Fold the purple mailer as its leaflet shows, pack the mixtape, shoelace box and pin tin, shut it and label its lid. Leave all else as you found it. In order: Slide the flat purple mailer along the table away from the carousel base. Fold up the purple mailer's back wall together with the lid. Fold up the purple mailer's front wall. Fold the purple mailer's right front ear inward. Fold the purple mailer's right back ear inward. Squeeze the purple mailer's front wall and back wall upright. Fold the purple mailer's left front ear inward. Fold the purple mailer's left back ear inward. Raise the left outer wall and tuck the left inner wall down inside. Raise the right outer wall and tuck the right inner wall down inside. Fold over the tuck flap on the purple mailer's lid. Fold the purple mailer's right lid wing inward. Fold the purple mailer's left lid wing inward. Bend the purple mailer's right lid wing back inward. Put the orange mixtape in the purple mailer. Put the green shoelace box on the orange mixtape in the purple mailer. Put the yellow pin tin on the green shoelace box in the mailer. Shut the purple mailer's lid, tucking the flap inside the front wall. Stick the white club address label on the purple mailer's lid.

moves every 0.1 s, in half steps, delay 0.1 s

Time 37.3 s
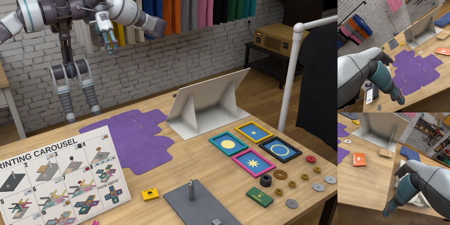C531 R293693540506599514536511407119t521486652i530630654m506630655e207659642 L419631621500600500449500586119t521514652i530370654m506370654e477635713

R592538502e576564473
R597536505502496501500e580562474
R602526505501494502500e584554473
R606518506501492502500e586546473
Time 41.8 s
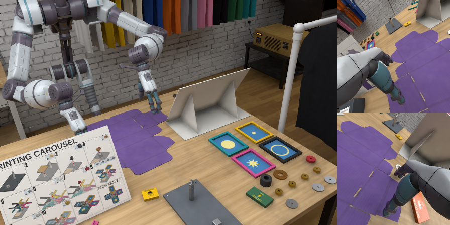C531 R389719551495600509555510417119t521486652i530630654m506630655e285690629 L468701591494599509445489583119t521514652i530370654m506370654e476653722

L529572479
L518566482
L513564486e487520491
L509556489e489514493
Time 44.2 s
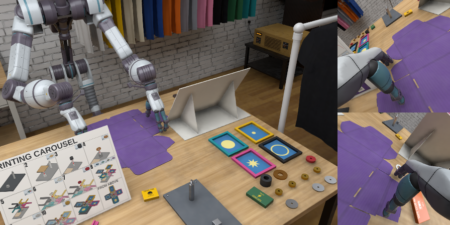C531 R389719551495599509555510417119t521486652i530630654m506630655e285690629 L474719586494599508445490583119t521514652i530370654m506370654e433694709

L498500499e432518466
Le451510475
hold
hold
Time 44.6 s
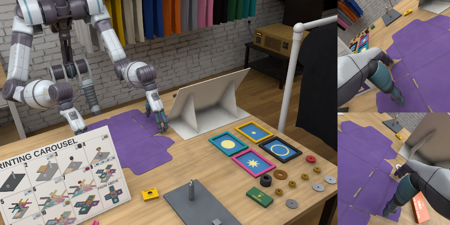C531 R388719550495599509555510417119t521486652i530630654m506630655e285690629 L474719586494599508445490583119t521514652i530370654m506370654e423697704

hold
hold
hold
R502506499 L499504498
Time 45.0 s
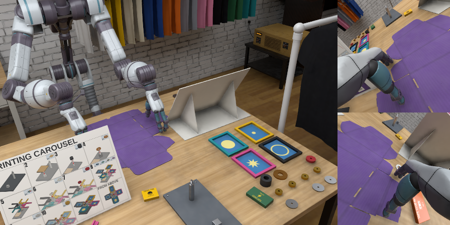C531 R389719550495599509555510417119t521486652i530630654m506630655e285690629 L474719586494599509445490583119t521514652i530370654m506370654e423697704

R502512501 L499512498
R502514501 L500516500
R502510499 L500512500
R502508499
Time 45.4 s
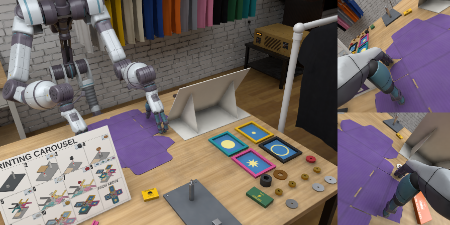C531 R389721551495600509555510417119t521486652i530630654m506630655e285691630 L474721586495600508445491583119t521514652i530370654m506370654e423697705

R500508500
R500506500 L500506500
hold
R499506498
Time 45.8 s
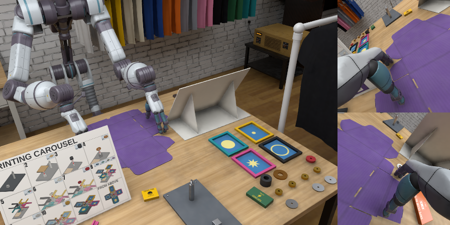C531 R389722551495600508555509417119t521486652i530630654m506630654e285691630 L474721586495600508445491583119t521514652i530370654m506370654e423697705

hold
R500506500
Lm500499501
hold
R500506508503498503500 L493506504503500503500
R499506519 L482506510506502505500
R495506531505500503500 L473506516
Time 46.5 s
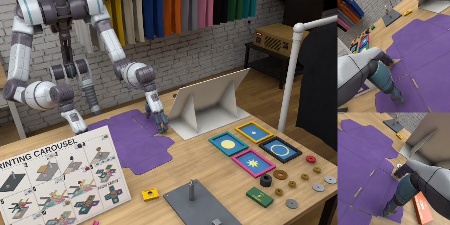C531 R389722552495600508555509417119t521486652i530630654m505632654e284692631 L473721586495600508445491583119t521514652i530370654m505367654e422698706

R488506537m501498501 L472506525m501504501
R482506537m501496502 L474508531
R478506538 L476506532m501506501
R476506538503502503500m500494501 L477506534503502503500m500507501
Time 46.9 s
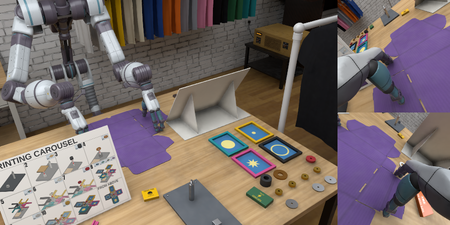C531 R386722559495600508555510417119t521486652i530630653m506634654e279695634 L468721592495600508445490583119t521514652i530370654m506365654e420703711

R475506541m500493501 L477506536m500507501
R474506545m500493501 L475506541
R470506548505502503500 L473506543505502503500m500506501
R469506549m500494501 L469506545
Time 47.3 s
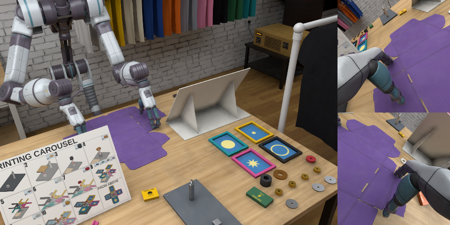C531 R381722568494600508554509416119t521486652i530630653m506632654e272698638 L463721600495600508446490584119t521514652i530370654m506369654e417709717

R467506551 L469506545503502503500
R468506553505502503500 L470506546503502503500
R468506553 L469506549
R469506551 L468506547505502503500
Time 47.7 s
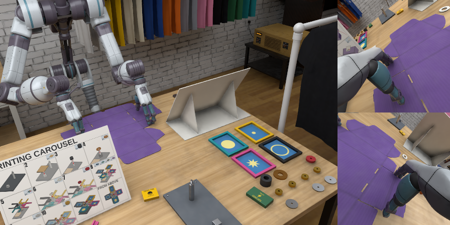C531 R375722578495600508553510416119t521486652i530630653m506630654e264701643 L457721609495600508448490585119t521514652i530370654m506371655e414714725

R469506551504502501500 L469506545m500503500
R470506548 L473508541
R472506546 L475506541503502503500
R475506541503502503500m500497501 L476506538m500502501
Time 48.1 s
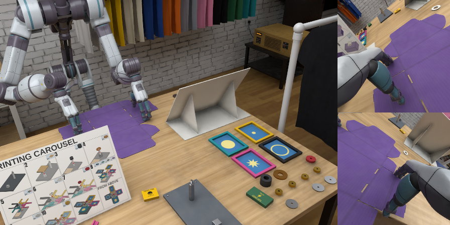C531 R369722588495600508552509415119t521486652i530630653m506629654e258703647 L451721617495600508448490585119t521514652i530370654m506371654e411717731

R476506538 L477506534
R479506533 L479506529505502503500
R481506528m500498501 L483506526m501503501
R489506518 L489508518
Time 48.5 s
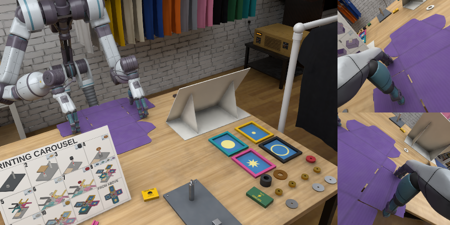C531 R364722596495600508551509415119t521486652i530630653m506629655e251704652 L447721625495599509449490586119t521514652i530370653m506370654e409721738

R495506510 L494508508
hold
Lm500504501
L498506501t500499500i500501500
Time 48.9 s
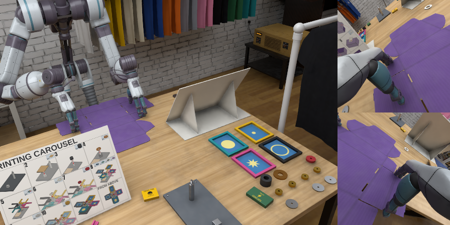C531 R363722598495600508551509415119t521486652i530630653m506631655e250704652 L446721627495599509449490586119t521514652i530370653m506369654e408721739

R500480500 L496490501t500496501i500504501m500506500e518494497
R501446498 L496468501t500493501i500507501m500509500e543486496
R506428484507500494500m500499500 L492458500501504498500t500491501i500509501m500510500e559480503
R512442471508500485500m500502499 L482468501501510489500t500490500i500510500m500510500e561480517
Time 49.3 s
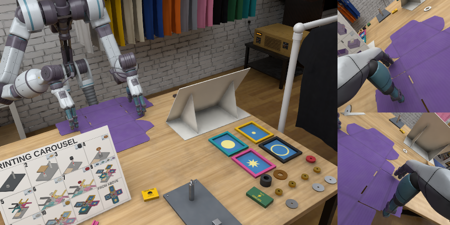C531 R364712597496599510551510415119t521486652i530630653m506628656e253702648 L445715627496599510450490586108t522506653i530378655m506378654e416719739

R517466458512500478500 L466486504501516481500t500490500i500510500m500510500e545490526
R519478444512502471500m500502499 L457494504499520475500t500498500i500501500m500501500
R521486437513502467500 L454502505500522473500t500489501i500506501m500504500
R524488434513502465500 L453504503500524473500t500496500i500502500e492510523
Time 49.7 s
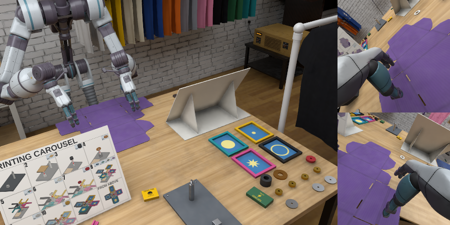C531 R369706586516597519553508415119t521486652i530630653m506630654e256702647 L437713628515598509461498592093t522498653i530385655m506385654e422718745

R525490436513500465500 L454504505498524473500m500505500e486510523
R526492438513500465500 L454504505498522473500i500498499m500501500
R525492436513502465500 L456504507500522473500t500491500i500505500m500504500
R525494436513502467500 L456506507500522473500t500501500i500502500m499501500
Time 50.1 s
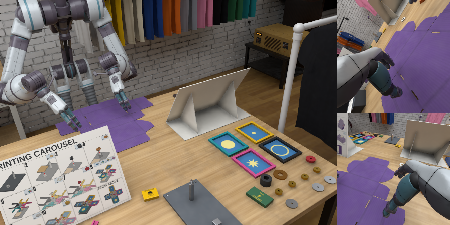C531 R375703573539587529554503416119t521486652i530630653m506630654e261704647 L428714629536593504478505597084t522493653i530388655m506389654e422719750

R525494436513502467500 L456506507498522473500t500502500
R526492438513502465500 L456504507498522473500m500499500
R526494440513502465500 L456506507500522473500
R527494438513502467500 L456506507500522471500
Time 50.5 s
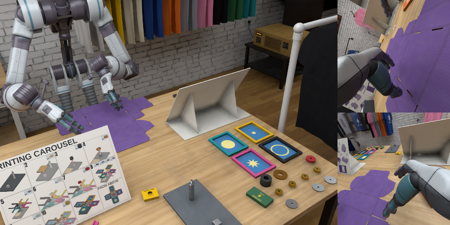C531 R381701561557574536554499416119t521486652i530630653m506630654e268704646 L421714630553585496493508599084t522494653i530390655m506390654e423719753

R527492438513502467500 L456506507498524471500
R528494440513502467500 L456506507498524473500
R528494440513502467500 L458506506500522473500
R528494440511502467500 L458508506500522473500
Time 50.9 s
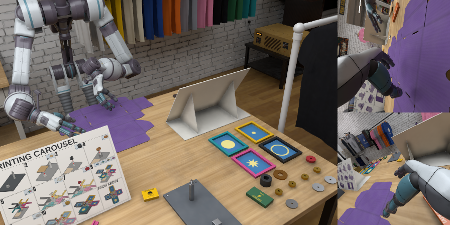C531 R388697546575551543553494416119t521486652i530630653m506630654e283703642 L411714631570570484514508599084t522494653i530390655m506390654e427719758

R521498458508504477500 L461510507500522473500
R510500485 L467516508499520475500
L476524505499514484500
R499498502500500500500 L487536504
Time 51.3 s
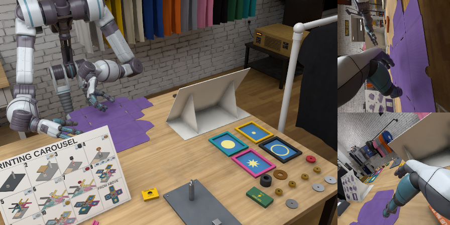C531 R391696541580541544551491415119t521486652i530630653m506630654e289701640 L404716632578557474528505596084t522494653i530390655m506390654e429718761

L496532501e501500510
hold
L499502498
R500502500
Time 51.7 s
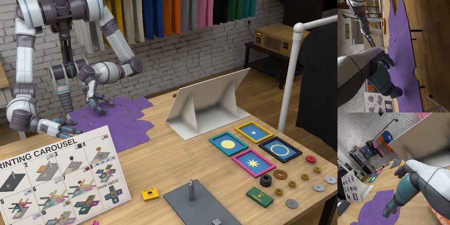C531 R391696541580541544551491415119t521486652i530630653m506630654e289701640 L403721632578556473529505595084t522494653i530390655m506390654e429718763

hold
hold
L500502500
L500504500
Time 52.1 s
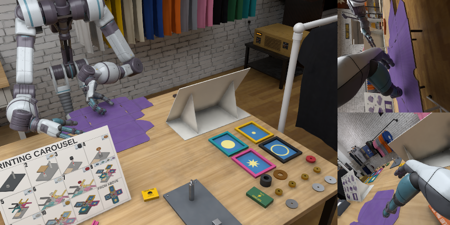C531 R391696541580541544551491415119t521486652i530630653m506630654e289701640 L403721632578557473529505595084t522494653i530390655m506390654e429718763

L499506502496500501500
L497508505487498504500
L496510507477496507500
L497510509473498508500
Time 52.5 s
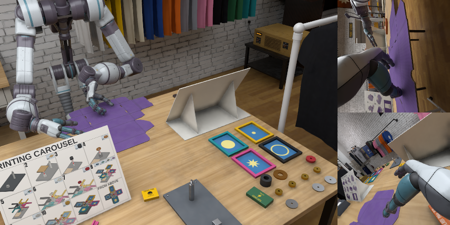C531 R391696541580541544551491415119t521486652i530630653m506630654e289701640 L403723632577556469528514595084t519494653i530390655m506390654e428719768

L497512509472502510500
L500510508472506510500
L500508508474510510500t504501500
L502508508474512510500i501500500
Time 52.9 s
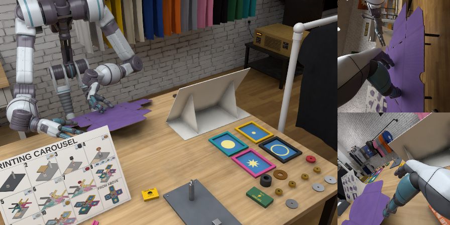C531 R391696541580541544551491415119t521486652i530630653m506630654e289701640 L402724634572555458528532590084t518494653i529389655m506390654e428719777

L502508508478510509500t505501500
L502506506487506504500i501500500
Lt504500500
L501502498
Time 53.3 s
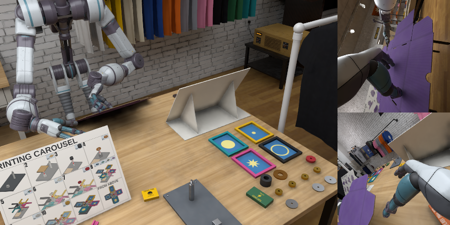C531 R391696541580541544551491415119t521486652i530630653m506630654e289701640 L402724635567552447532545584086t522496653i530389655m506390654e429718786

Lt502499501
R507502504
R530508518 L501504498
R551516533 L501506498
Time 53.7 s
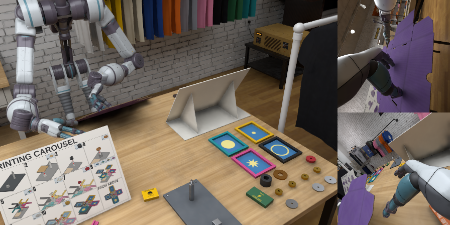C531 R394697543580541544551491415119t521486652i530630653m506630654e290702641 L402724634567552447532545583086t522496654i530390655m506390654e429718786

R562518540 L502508499t500499500i500501500
R561518538501500498500 Lt500496500i500503500m500502500
R561518538505500490500 Lt500494500i500506500
R559522537508500485500e526518526 Li500505500
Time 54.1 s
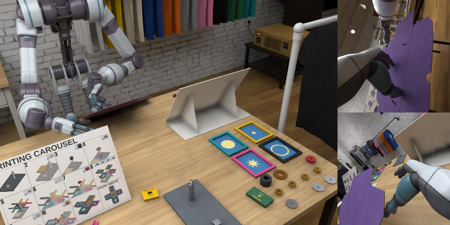C531 R407700551581538545551491415119t521486652i530630653m506630654e296706647 L402725635567552447532545583084t521494653i529390654m506391654e429718786

R560522534511500480500e521514521 L503506497t501495500i501503500
R552516528509500481500e515510516 Lt501497500i501501500m500499500
R530512518505500488500e509506510 L503506495t501498500
Li501500500
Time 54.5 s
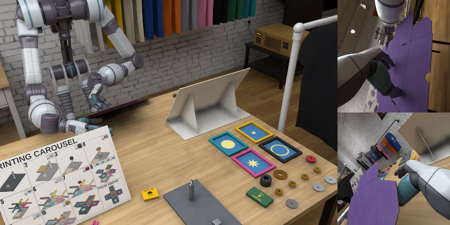C531 R417703558585525547551490414119t521486652i530630653m506630654e299708650 L402725635567552447532545583083t520494653i529391654m506391654e429718787

L503508497t501499500
R499502498
Lm500499500
L505506494t502500500i501500501
R501502498
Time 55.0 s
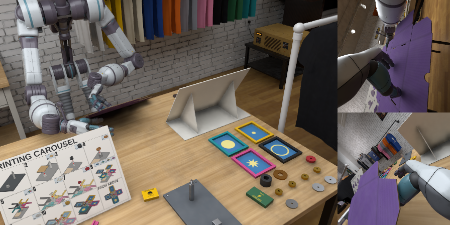C531 R417703558585525547550490414119t521486652i530630653m506630654e299708650 L401725635567552446532545583083t520494653i528390654m506390654e429718787

hold
hold
R501502498
L504508493507496494500
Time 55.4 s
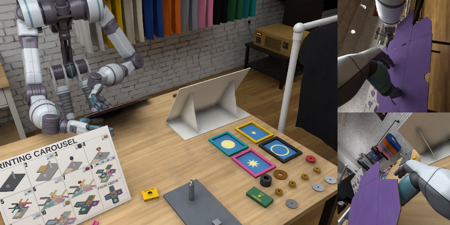C531 R417703558585525547550490414119t521486652i530630653m506630654e299708650 L401725635567552446532545583083t519494653i528391655m506390654e429718787

L504508486516490485500
L505508482523486479500i502499500
L507510481527486478500
L509512483531488476500
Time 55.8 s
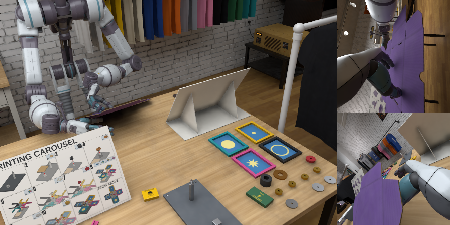C531 R417703558585525547550490414119t521486652i530630653m506630654e300708650 L401724634577548458530531590084t520496653i527392654m506390654e424721778

L512514484533492478500i503500500m500503500
L511514486536494481500i503501500
L511514486536494481500i504499500m500499500
Rt502499500 L510516491527496486500
